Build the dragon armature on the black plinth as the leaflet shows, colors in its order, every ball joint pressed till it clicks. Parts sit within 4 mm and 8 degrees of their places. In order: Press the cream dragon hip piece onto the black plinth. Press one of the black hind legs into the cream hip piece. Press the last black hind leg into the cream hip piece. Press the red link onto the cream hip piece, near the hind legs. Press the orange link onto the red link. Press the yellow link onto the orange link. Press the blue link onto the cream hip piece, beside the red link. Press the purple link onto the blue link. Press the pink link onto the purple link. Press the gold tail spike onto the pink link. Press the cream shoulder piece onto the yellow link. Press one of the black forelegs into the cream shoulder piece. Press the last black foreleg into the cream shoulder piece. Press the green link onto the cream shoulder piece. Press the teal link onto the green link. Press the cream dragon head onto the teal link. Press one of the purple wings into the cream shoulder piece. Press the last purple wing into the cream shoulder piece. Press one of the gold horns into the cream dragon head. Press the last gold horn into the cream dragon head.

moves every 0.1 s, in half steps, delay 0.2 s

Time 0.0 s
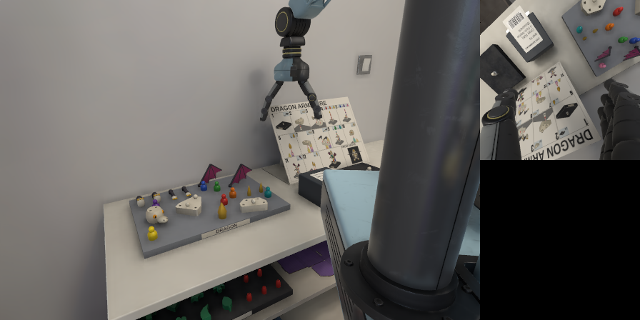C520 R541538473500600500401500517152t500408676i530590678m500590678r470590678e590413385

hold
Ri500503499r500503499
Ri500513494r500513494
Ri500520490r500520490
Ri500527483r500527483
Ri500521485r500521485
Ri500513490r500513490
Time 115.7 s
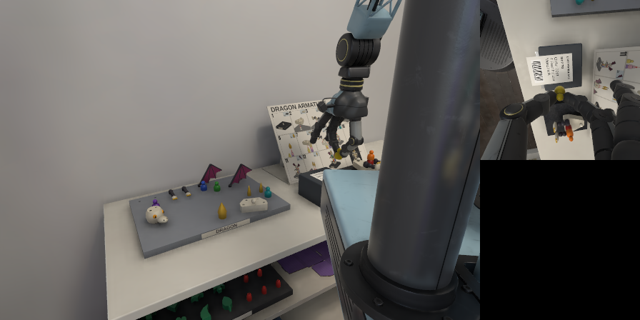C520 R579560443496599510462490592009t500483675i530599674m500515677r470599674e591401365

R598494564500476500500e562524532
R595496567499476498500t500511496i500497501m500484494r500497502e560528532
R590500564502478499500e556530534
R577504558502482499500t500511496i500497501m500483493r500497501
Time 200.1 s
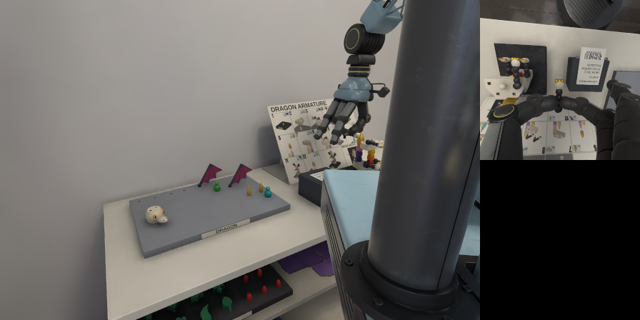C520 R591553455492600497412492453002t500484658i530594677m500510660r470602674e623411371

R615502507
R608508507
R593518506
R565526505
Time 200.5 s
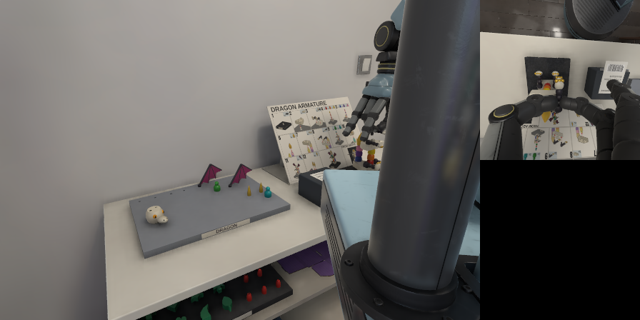C520 R614552457493600497412492454002t500484658i530594677m500510660r470602674e633413369

R537528502
R515518501
hold
hold
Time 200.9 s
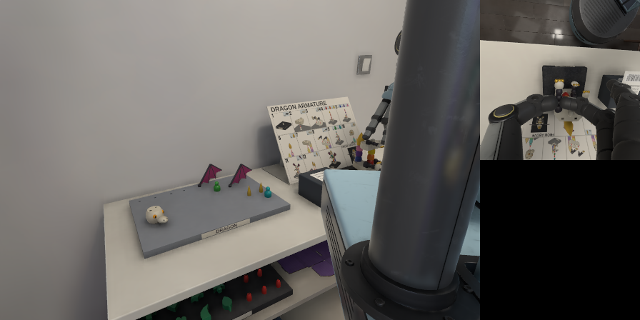C520 R625557458493600497412492454002t500484658i530594677m500510660r470602674e638417370

hold
hold
hold
hold
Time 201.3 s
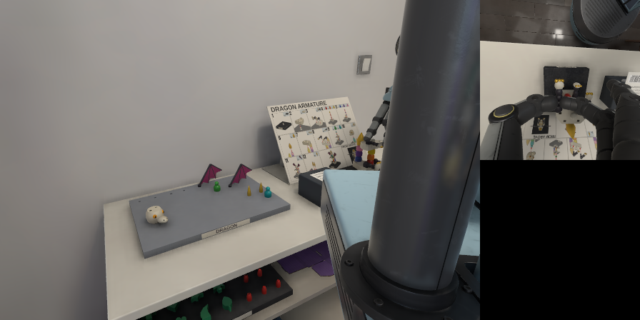C520 R626558458493600497412492454002t500484658i530594677m500510660r470602674e638417370

R492500509
R485498518
R479498526498500501500
R479498526
R481500525499502503500
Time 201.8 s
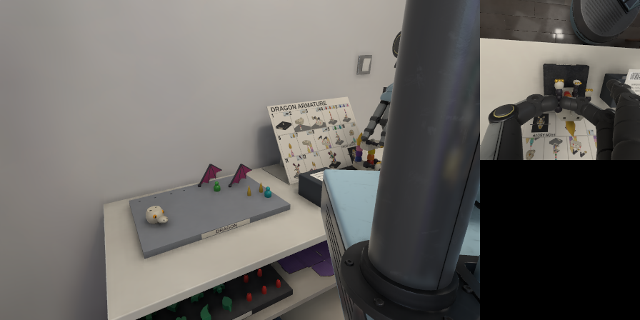C520 R623557461493600496412492454002t500484658i530594677m500510660r470602674e637418372

R482500521
R488506515
R494514506
R500518500
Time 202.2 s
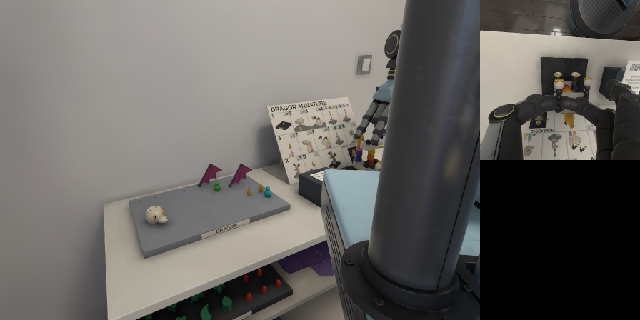C520 R620558465492600496411491455002t500484658i530594676m500510660r470602674e636420376

R501514497
R502510499
R500508500
Rt500507497r500506496
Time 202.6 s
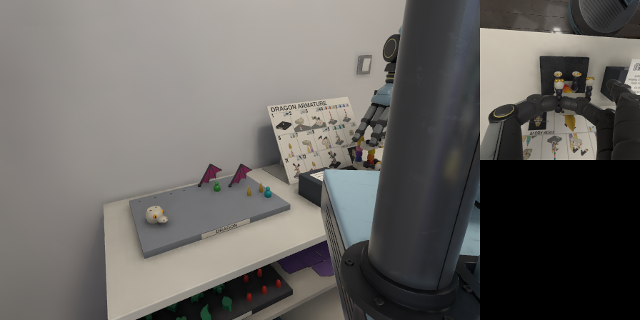C520 R620560465492600496411491455002t500484658i530594676m500510660r470602674e637421377

hold
hold
R500506500
hold
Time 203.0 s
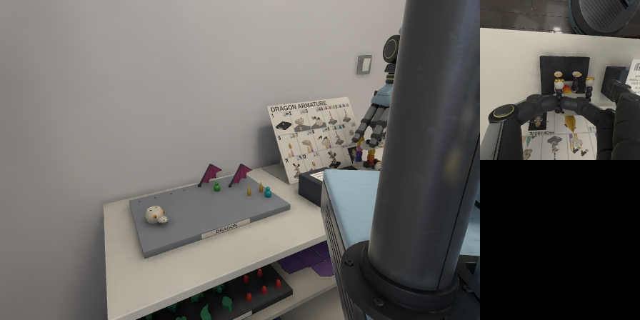C520 R620561465492600496411491455002t500484657i530594676m500510660r470603674e637421377

hold
hold
R500498500
R500494500
R500490500
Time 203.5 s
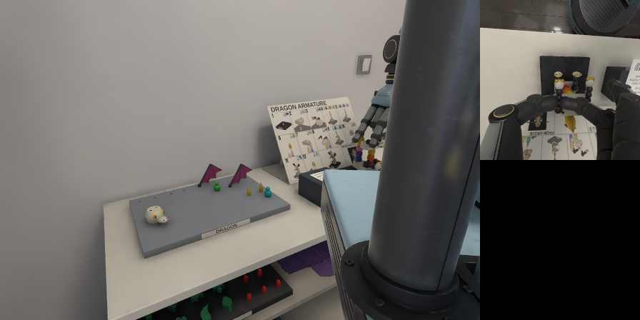C520 R620561465492600496411491455002t500484657i530594676m500510660r470603674e637421377

R502490499t500506498m500487492
R510488486
R520490472
R527492463m500487491
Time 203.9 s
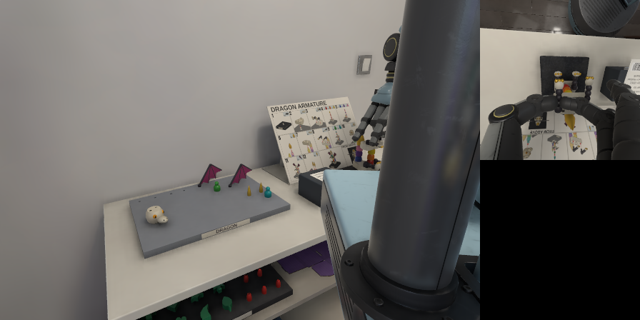C520 R620559465492600496411491455002t500484658i530594676m500510660r470603674e637420376

R528496465t500503499m500491494r500505497
R517500477m500492494
hold
hold
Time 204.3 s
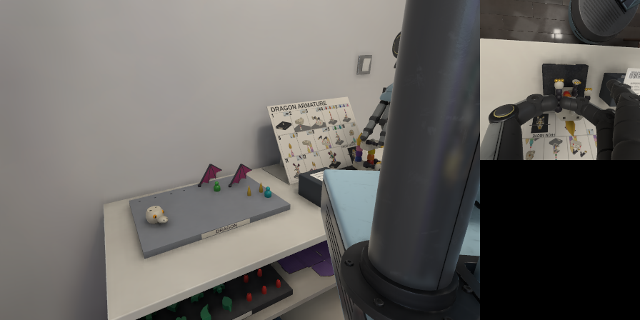C520 R625558458492600496411491455003t500484658i530594676m500510660r470604673e638417370

R500500500
hold
hold
hold
R493498511
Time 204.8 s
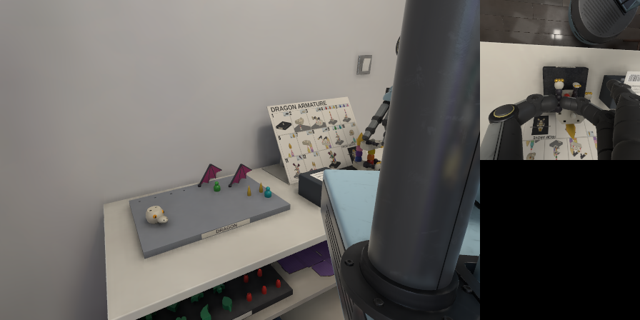C520 R626558458492600496411491455003t500484658i530594676m500510660r470607671e638417370

R486498520
R481498525
R483498525
R483498525499500503500
R483500523
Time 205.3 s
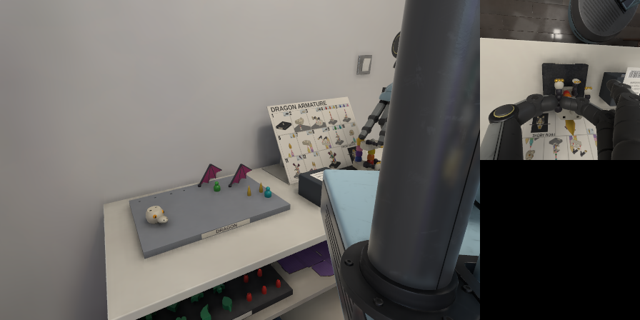C520 R623557462492600496411491455003t500484658i530594676m500510660r470607671e637419373

R488508515
R496514506
R500516500
R500514500
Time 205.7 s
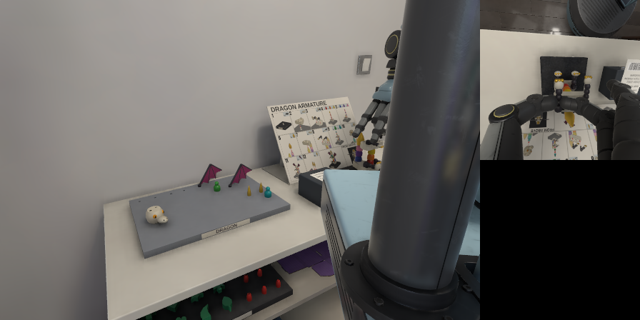C520 R620558465491599495411489455003t500484658i530594676m500510660r470607671e637421377

R499510498
R499508498
Rt500504499m500490494
Rt500505498m500489493
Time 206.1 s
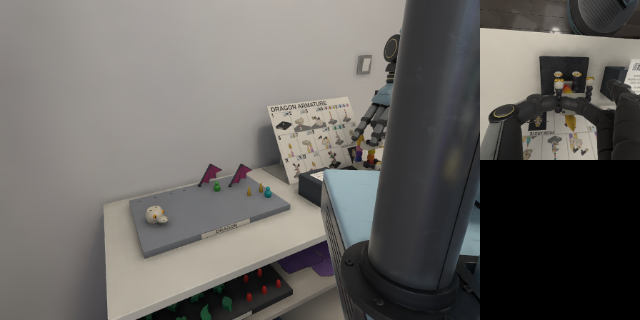C520 R620560465491599495411490455003t500484658i530594676m500510660r470607671e638422377

R498504501m500487492
Rt500506497m500486491
Rt500507497m500485490
hold
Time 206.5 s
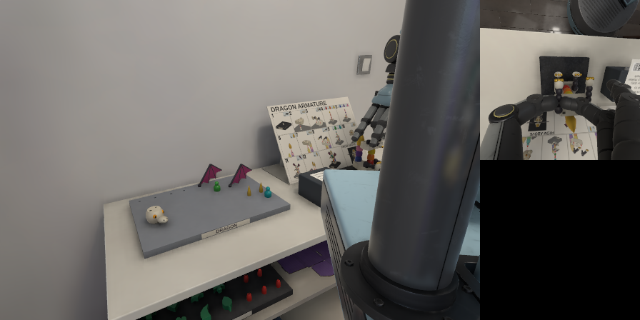C520 R620561465491599495411490455003t500484658i530594676m500510660r470607671e638422377

hold
R500498500
R500492500
R500490500
R501488497t500506498m500487492
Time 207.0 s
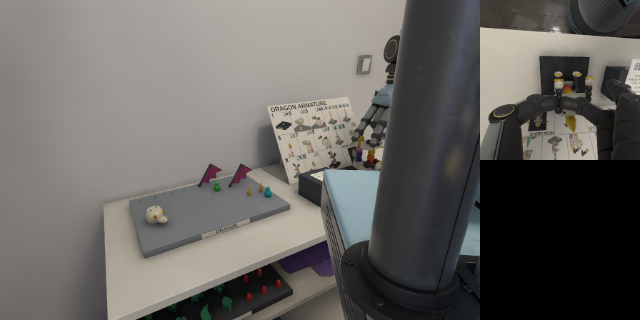C520 R620560465491599495411490455003t500484658i530594676m500510660r470607671e638421377

R512488485t500505498m500489493
R522490471
R529494462
R528496465
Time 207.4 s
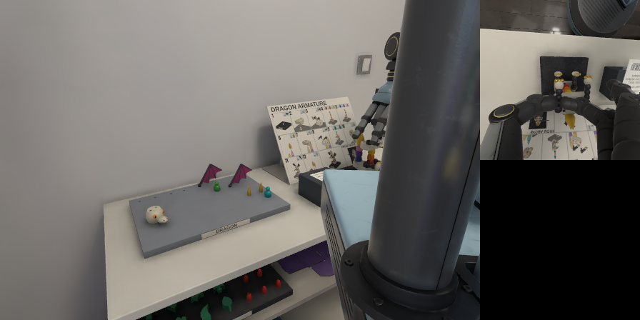C520 R622558464491599495411490455003t500484658i530594676m500510660r470607671e638420374

R517498477
hold
R500502500
hold
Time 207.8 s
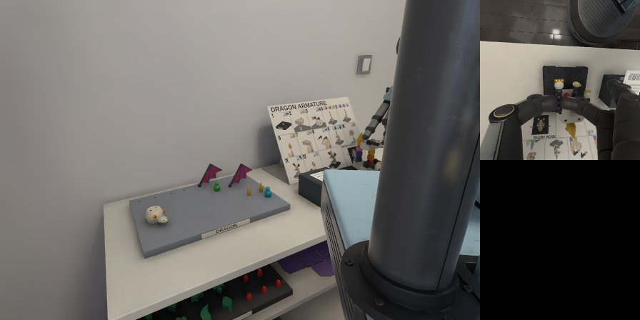C520 R626557458491599495411490455003t500484658i530594676m500510660r470607671e639418370

hold
hold
R483484500
R461470497
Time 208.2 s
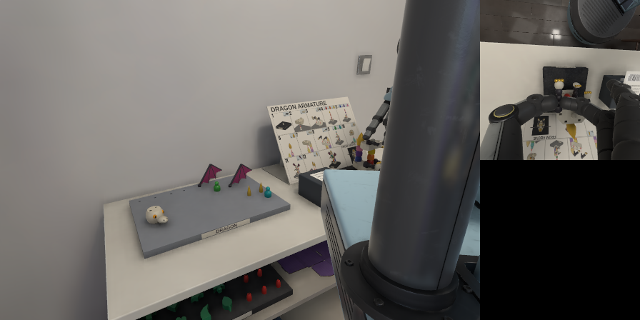C520 R626558458491599495411490455003t500484658i530594676m500510660r470607671e639418371

R424468494
R396480493
R381494492
R378502491
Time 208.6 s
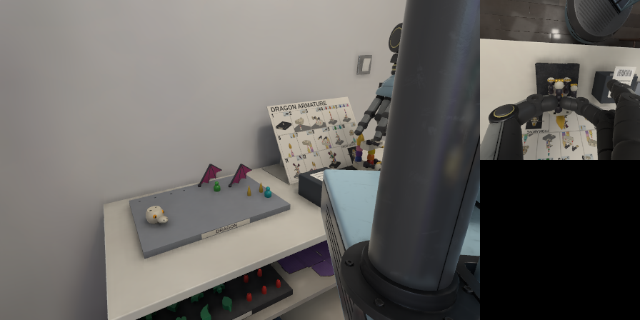C520 R613553457491599495411490455003t500484658i530594676m500510660r470607671e632414370

R380506490t500506497m500487491
R380510490500498500500t500507497m500486491
R381512492m500485490
R380514490
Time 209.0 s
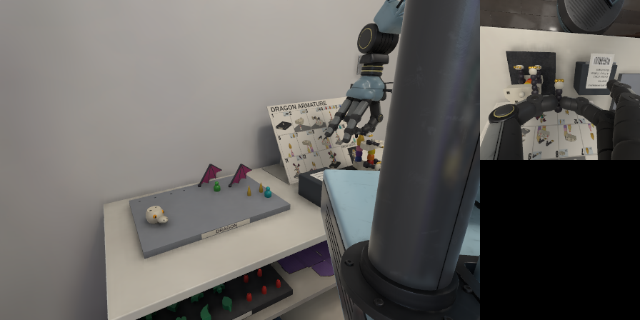C520 R589554455491600495411490455003t500484658i530594676m500510660r470607671e622411373

R381516492
R381516492
R380518490
R380518490502500499500
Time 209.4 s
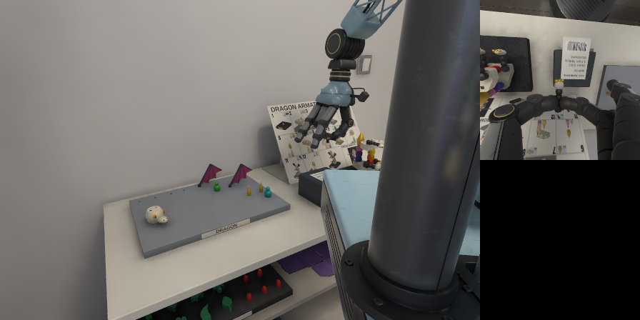C520 R565557453492600495412490454003t500484658i530594676m500510660r470607671e611412379

R380520490
R380520490
R383522492
R383522492
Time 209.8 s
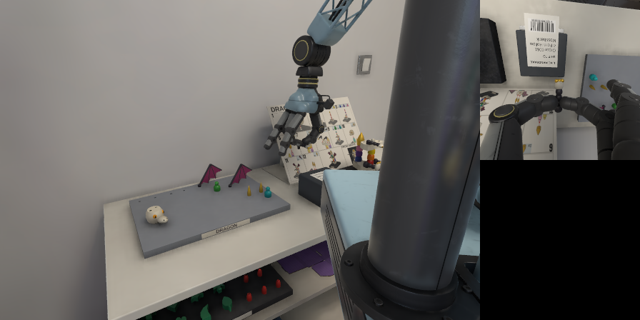C520 R541561450492600496412491454003t500484658i530594676m500510660r470607671e598414386

R381522492
R381522492
R381522492502498499500
R382524490
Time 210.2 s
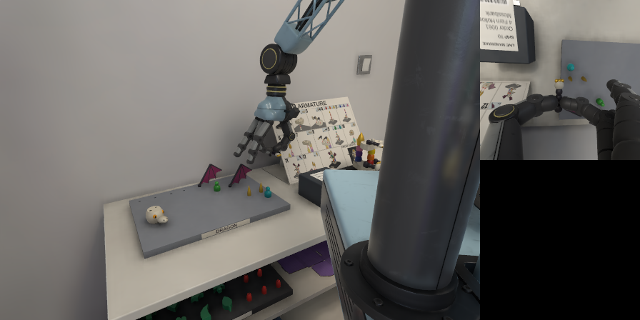C520 R517565448492600496412491454003t500484658i530594676m500510660r470607671e585419392

R382524490
R383524492
R383526492
R382526490
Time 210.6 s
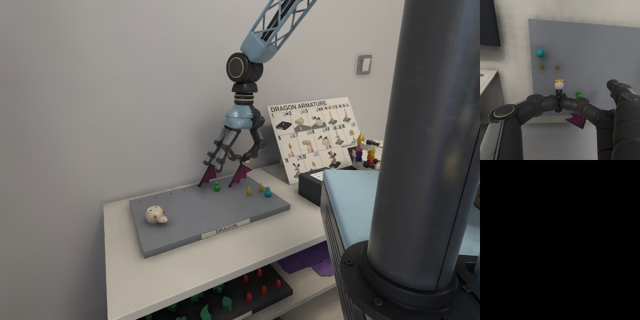C520 R493570446493600496412492453003t500484658i530594676m500510660r470607671e569426398

R384526489
R385526491
R383528492
R383528492503498501500
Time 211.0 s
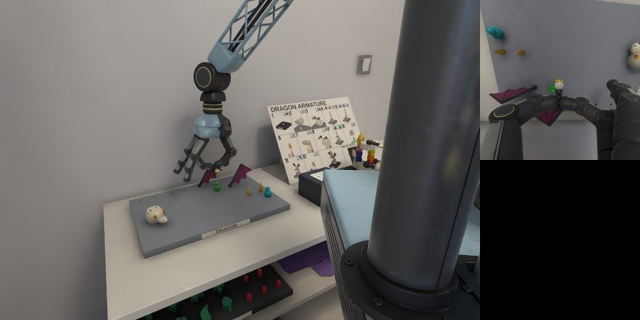C520 R470576444493600496412492453003t500484658i530594676m500510660r470607671e552435401

R391528491
R402526491
R424522494
R448516497t500506497m500487491
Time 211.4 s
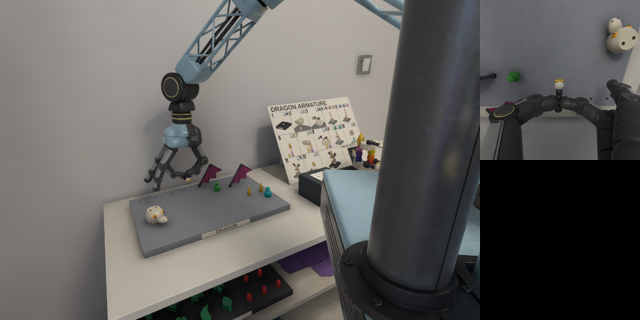C520 R447582442493600496412492453003t500484658i530594676m500510660r470607671e536445403

R476508498t500507497m500486491
R493502498t500504498m500489493
Rt500503499m500492495
hold
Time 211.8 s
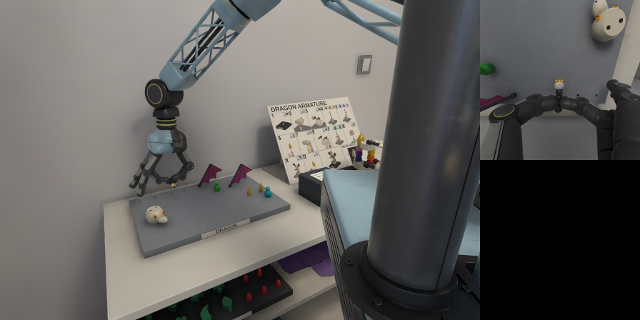C520 R440584441493600496412492453003t500484658i530594676m500510660r470607671e531449402

hold
hold
hold
hold
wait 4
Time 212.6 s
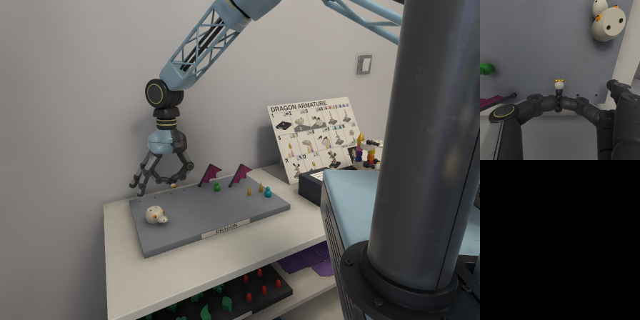C520 R440584441493600497412492453003t500484658i530594676m500510660r470607671e531449402

R516488503
R535474505
R566464507
R587462506498500501500
R604464508
R611464508m500491494
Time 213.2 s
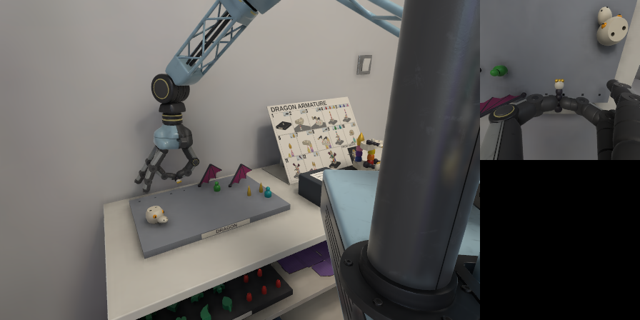C520 R449579442493600497412492453003t500484658i530594676m500510660r470607671e540441402

R611468508t500504498m500490493
R611470510498500501500t500503499m500491494
R611472510t500504498m500490493
R613472510t500505498m500489493
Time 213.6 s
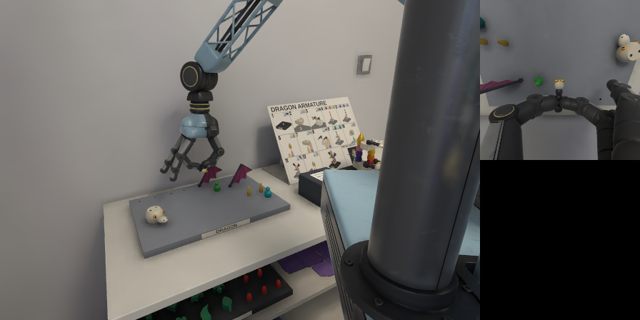C520 R471572444492600497412491453003t500484658i530594676m500510660r470607671e557431400

R613474510498500501500m500487492
R613476510m500489493
R613478510m500488492
R611478508498502501500t500507497m500486491
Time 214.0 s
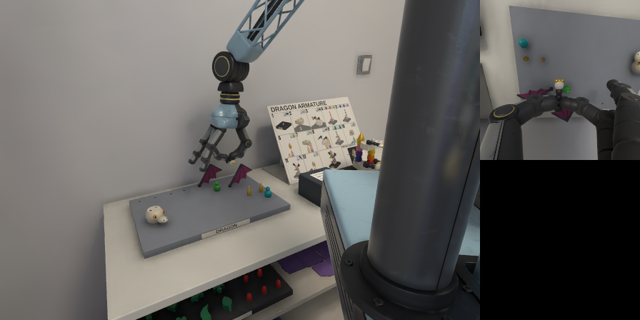C520 R493567447491600496413490453003t500484658i530594676m500510660r470607671e573423396

R611478510m500485490
R614478512
R613478510498500501500m500486491
R613480510m500485490
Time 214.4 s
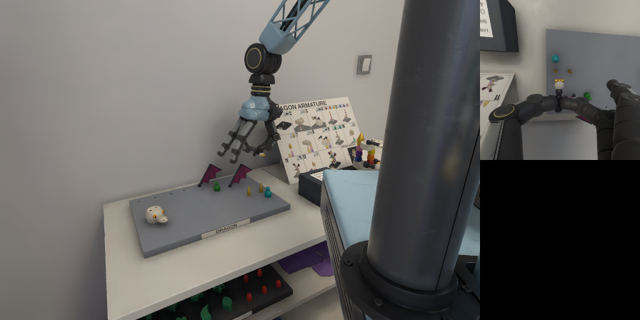C520 R516563449490599496412489453003t500484658i530594676m500510660r470607671e588417391

R615482509e571488473
R613480510498500501500e569490474
R615482509
R613484510498500501500
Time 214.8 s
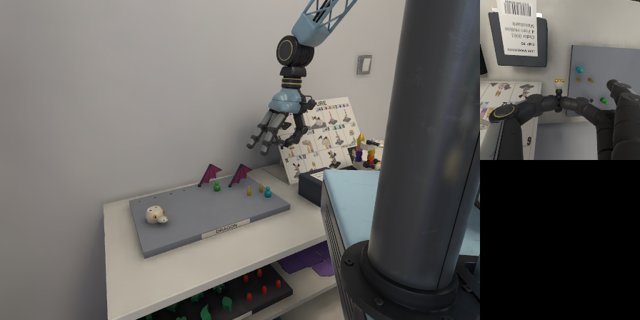C520 R539558451489599495412488453003t500484658i530594676m500510660r470607671e602414385

R613486510
R616486511
R615486509498500501500
R615486509
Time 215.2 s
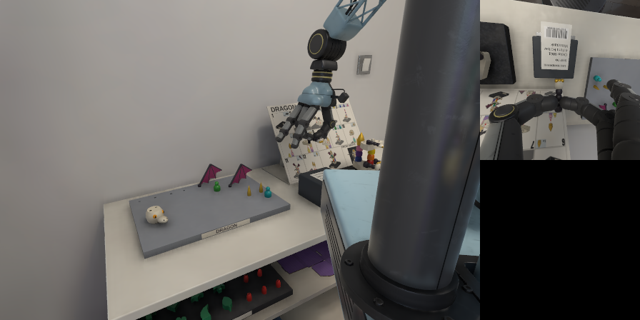C520 R562555454489599494413487453003t500484658i530594676m500510660r470607671e614413379

R613488510
R613490510
R613492510498502501500
R615496509
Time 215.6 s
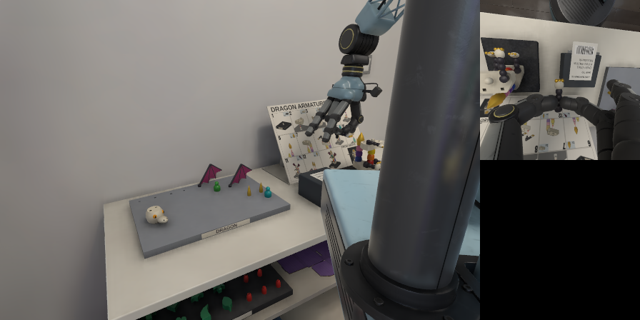C520 R585553456488599494413486453003t500484658i530594676m500510660r470607671e625413374

R616500511
R613504510m500486491
R606512508500500500500m500485490
R593520506
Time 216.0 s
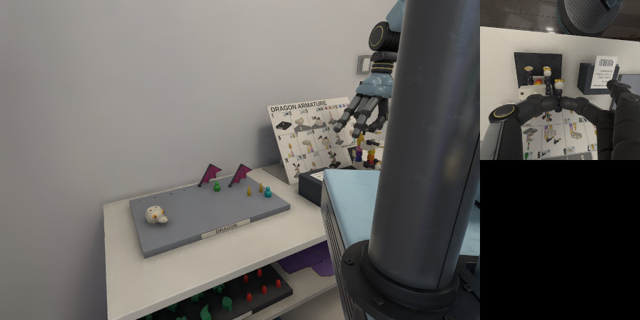C520 R608552458487599493412485454003t500484658i530594676m500510660r470607671e635416371

R565526505t500506497m500487491
R535528505t500507496m500486490
R514518504t500506497m500487491
Rt500503499i500499500m500491494
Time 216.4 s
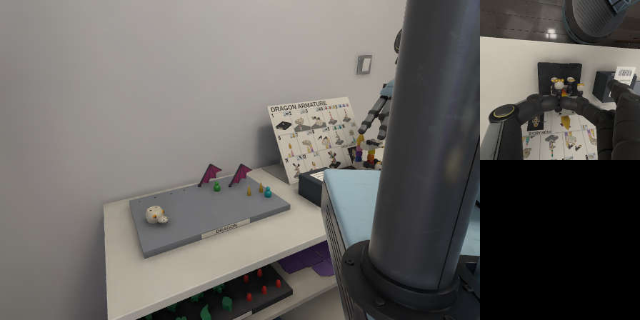C520 R624556460486599493413484454003t500484658i530594676m500510660r470607671e642420372

Rm500492495
hold
Ri500501500
hold
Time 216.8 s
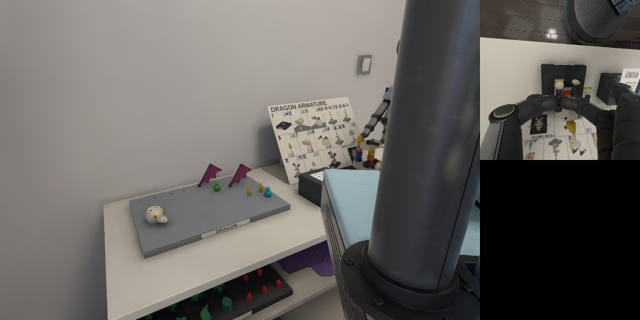C520 R625558460487599493413485454003t500484658i530593677m500510660r470607671e642421372

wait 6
R494500506500498500500
R486498513
R481498519500496500500
R481498519500496500500
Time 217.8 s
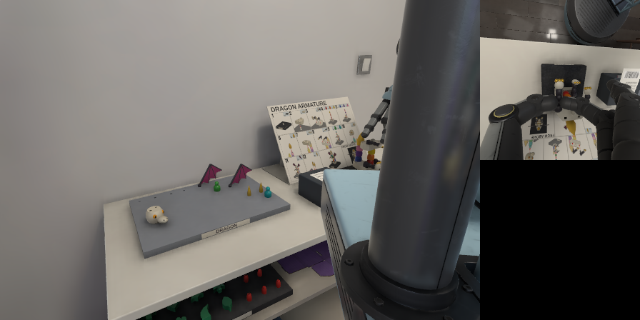C520 R625557461487599493413485453003t500484658i530594677m500510660r470607671e642421373

R483498519500496500500
R484500516500496500500
R489508510
R495516504
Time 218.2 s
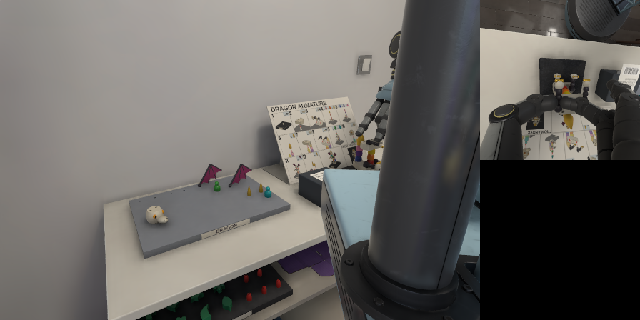C520 R621557465487599492414485451003t500484658i530594677m500510660r470607671e641423376

R500516500
R502512499
R500508500
R500508500
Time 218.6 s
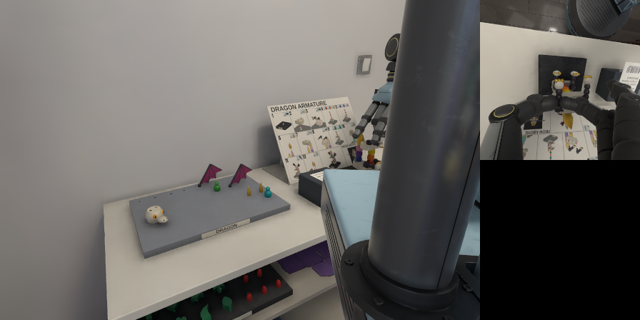C520 R620560466487599492414485450003t500484658i530594677m500510660r470607671e641424378

hold
R500502500
hold
hold
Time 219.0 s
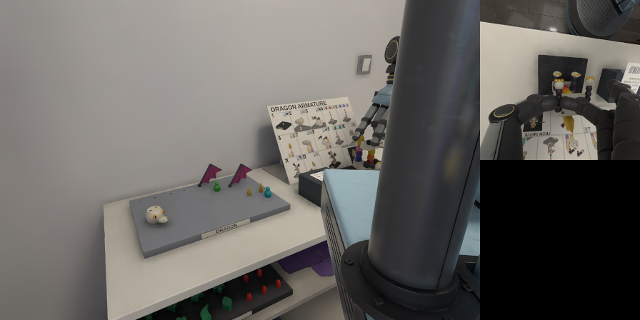C520 R620561466487599492414485450003t500484658i530594677m500510660r470607671e641425379

hold
R500504500
R500510500
R500510500
R500506500t500502499m500494496
Rt500501500m500498499
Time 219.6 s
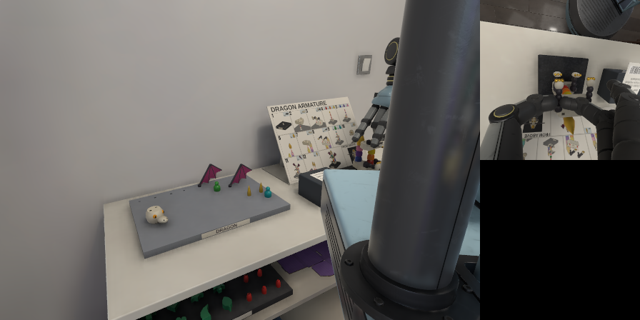C520 R620563466487599492414485450003t500484658i530594677m500510660r470607671e641425379

Rt500499500m500501500
hold
Rt500499500m500501500
Rt500498500m500502500
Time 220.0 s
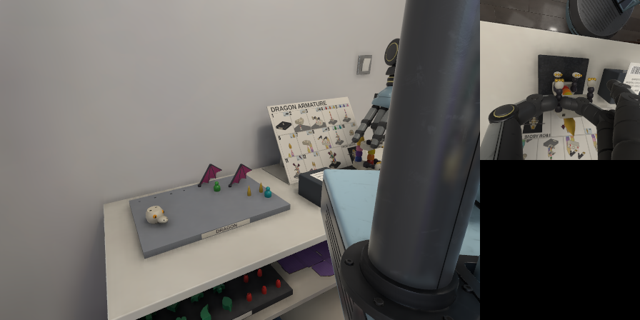C520 R620563466487599492414485450004t500483658i530594677m500511660r470607671e641425379

Rt500496500m500504500
Rt500493500i500510495m500509500r500506496
Rt500495500i500519490m500507500r500507495
Rt500498500i500523486
Rt500501500r500506496
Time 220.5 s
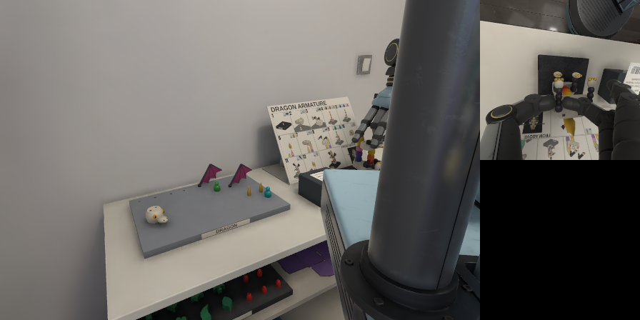C520 R620563466487599492414485450015t500478658i530600674m500517660r470610669e641425379

Ri500510492r500505496
R500498500t500501500i500507494r500506495
R497488499i500505495r500509493
R492474501501500497500i500503497r500508493
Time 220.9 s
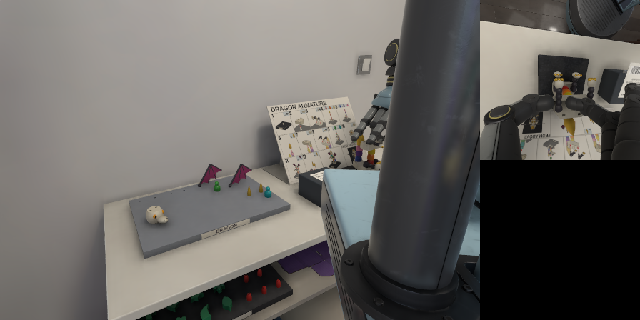C520 R620563466487599492414485450018t500478658i530620661m500519660r470616664e641425379

R475464500507500489500
R461462503512500481500t500499500m500502500
R456466502512500481500t500495500m500505500r500503497
R466474501508500487500t500492500m500508500
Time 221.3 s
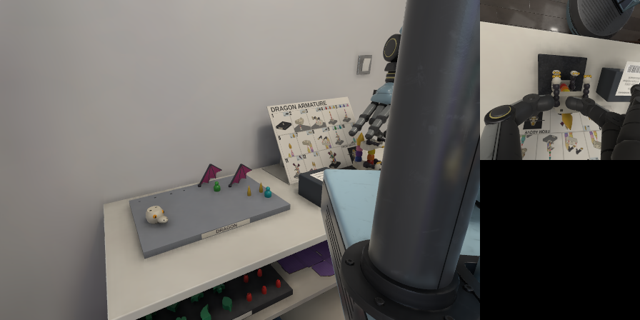C520 R617558466491600495414490450018t500478658i530624657m500519660r470622659e634419376

R485488501t500489501m500510500
Rt500488501m500511501r500504496
R500500500t500488506m500511506
Rt500488510m500512510
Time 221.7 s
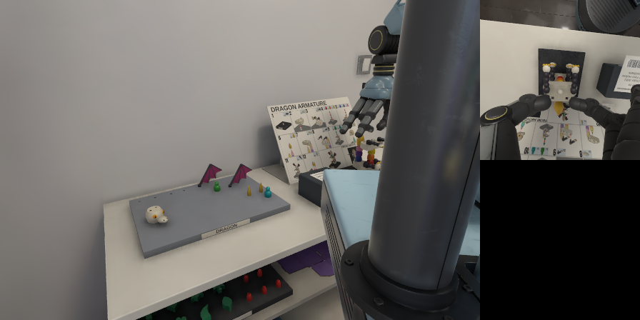C520 R611553466499600500413500450036t500470659i530624657m500529660r470622659e628415375

Rt500488514m500508512
Rt500488512m500511511
Rt500489507m500511507
R500500500499500498500t500489503m500511504
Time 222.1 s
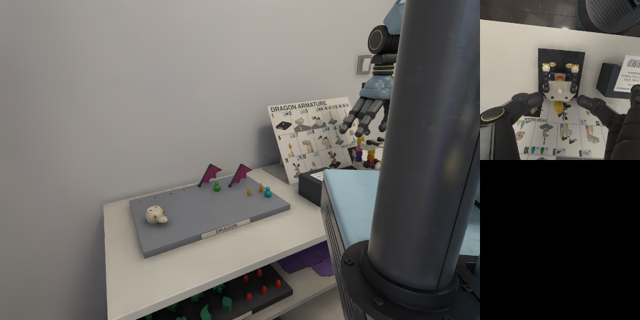C520 R611554466499600500414499450065t500454671i530624657m500543673r470622659e628415375

Rm500507501
hold
Rm500502500
hold
